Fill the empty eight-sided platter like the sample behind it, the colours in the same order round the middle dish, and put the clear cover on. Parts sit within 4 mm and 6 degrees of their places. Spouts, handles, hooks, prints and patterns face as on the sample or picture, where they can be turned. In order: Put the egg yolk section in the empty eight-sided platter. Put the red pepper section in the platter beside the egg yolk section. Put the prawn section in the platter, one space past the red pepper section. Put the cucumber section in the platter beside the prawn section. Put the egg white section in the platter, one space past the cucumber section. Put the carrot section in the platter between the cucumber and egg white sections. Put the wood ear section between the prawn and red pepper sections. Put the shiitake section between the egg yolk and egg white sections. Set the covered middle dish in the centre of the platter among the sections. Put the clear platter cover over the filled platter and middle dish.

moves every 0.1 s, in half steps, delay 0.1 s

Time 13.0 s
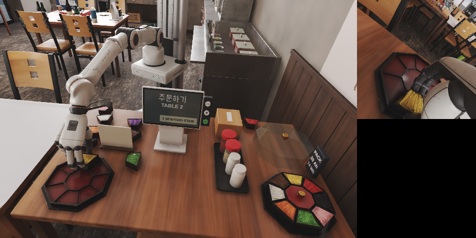C537 R410668404500600501491501400052t522528677i534601678m509601678r485561580l469559572e438583534

R499482502t500498500i500502500m500502500
R500470503t500498500i500502500m500502500
R506450505t500494500i500507500m500507500r500499502l500499502
R514432511t500494500i500508500m500509500r501496505l501497504
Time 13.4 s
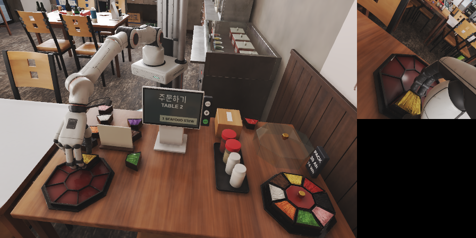C537 R410665404500600501491501400056t522526677i534603678m509604678r485561580l469559572e438582534

R530418517502502501500t500496500r500497509l502496506
R541414526502506501500i500503500r500499506l501498507
R551412528500506503500r500500504
R556410532500504503500r500500503l500500503
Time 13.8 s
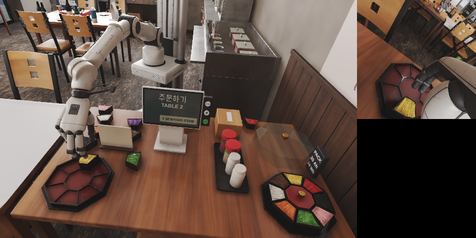C537 R416649407499600501488501401070t521521677i534611678m509612678r486557588l470555579e442567538

R558412533503506502500r500500503l501500502
R558412533503506502500r500500503l501500503
R560412533503506502500r500500503
R559412534502506504500
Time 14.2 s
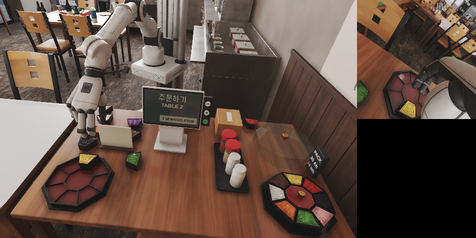C537 R430628415497600501483500401070t521520677i534612678m509612678r486558592l470556583e452547549

R559412534503506502500r500500502
R558414533503506502500
R559414532502506501500
R560416533502504501500
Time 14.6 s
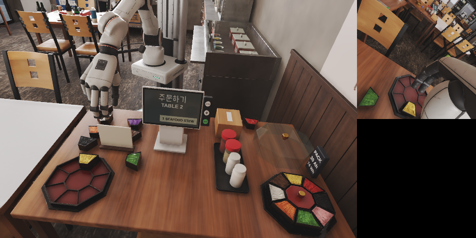C537 R441612421495600502479500402070t521520677i534612678m509612678r486557594l470556584e457539556

R565424536503506502500
R573434540503508502500
R582456544502508504500
R588476549504508505500
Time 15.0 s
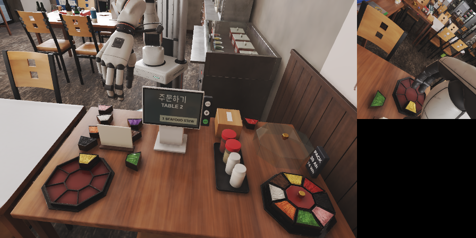C537 R457595429493600502473500404070t521520677i534612678m509613678r486557594l470556584e465530566

R595490554504510505500
R596494552502510504500
R598496553503510502500
R598496553505510504500
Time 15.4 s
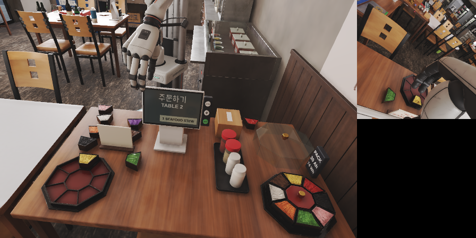C537 R474593439490599503467500406070t521520677i534612678m509613678r486557594l470556584e471527572

R598498553505508504500
R598498553505508504500
R596500555505510504500
R598500553503510502500
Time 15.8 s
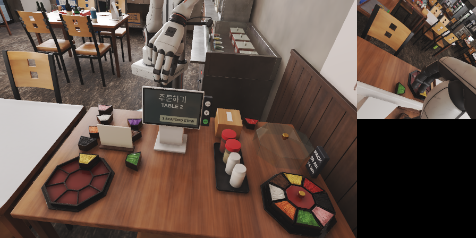C537 R495592450487599506460500408070t521520677i534612678m509613678r486557594l470556584e478525576

R596500552503510502500
R596504552505510504500
R592518551505510504500
R584534545505508504500
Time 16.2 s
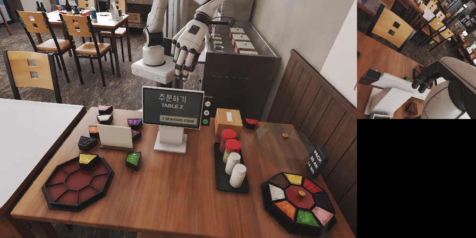C537 R518593462485599508452500412070t521520677i534612678m509613678r486557594l470556584e488527578

R574556541505508504500
R567572538503506502500
R561580536502506501500
R561582536503506500500
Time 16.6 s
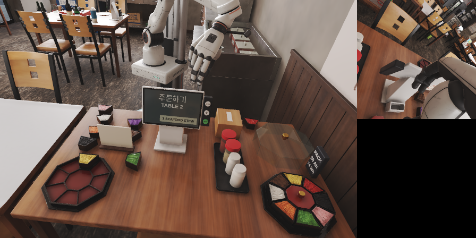C537 R533606471483598510447500415070t521520677i534612678m509613678r486557594l470556584e496531576

R559582534504506501500
R559580534503506502500
R560580533502506501500
R559580534502506501500
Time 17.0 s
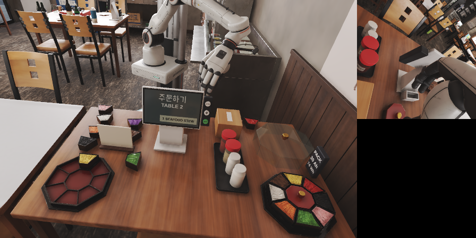C537 R545622477482597513443500418070t521521677i534612678m509613678r486557594l470556584e503536573

R555578534502506501500
R553572530502506501500
R539554524
R524532515501502498500
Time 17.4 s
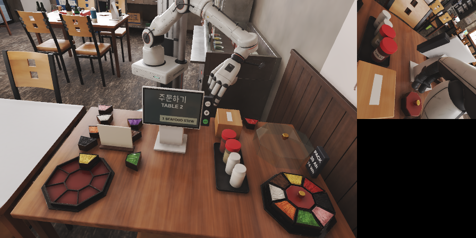C537 R559640484480597515439500421070t521520677i534612678m509613678r486557594l470556584e515547571

R508512506
R502502501
hold
hold
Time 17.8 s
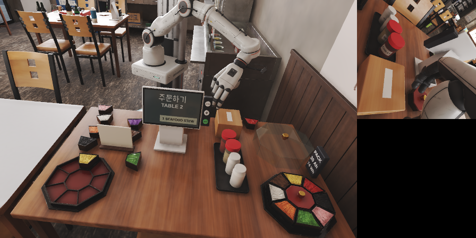C537 R561643486481597515438500421070t521520677i534612678m509613678r486557594l470556584e516548570

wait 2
B503501504
B512503514
B526506529
B539510543
